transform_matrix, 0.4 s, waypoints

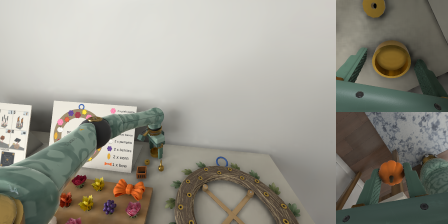R 477 -493 146, 1 -1 -100, -98 -20 -1, 37. L 593 482 18, 0 -1 -100, 30 95 -1, 80. Base. Head 38 27. Camera 165 76 555, 70 54 -46, 62 -79 2
right matrix: 0.202 -0.979 0.007 0.477 -0.979 -0.202 -0.005 -0.493 0.007 -0.006 -1.000 0.146; gripper: 0.037
left matrix: -0.953 0.304 0.004 0.593 0.304 0.953 -0.007 0.482 -0.006 -0.006 -1.000 0.018; gripper: 0.080
base: 0.000 0.000 0.000
head: 0.665 0.475

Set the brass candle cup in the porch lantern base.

right matrix: 0.202 -0.979 0.008 0.477 -0.979 -0.202 -0.007 -0.493 0.008 -0.007 -1.000 0.146; gripper: 0.024
left matrix: -0.953 0.304 0.004 0.594 0.304 0.953 -0.007 0.482 -0.006 -0.006 -1.000 0.021; gripper: 0.045
base: 0.000 0.000 -0.001
head: 0.662 0.475
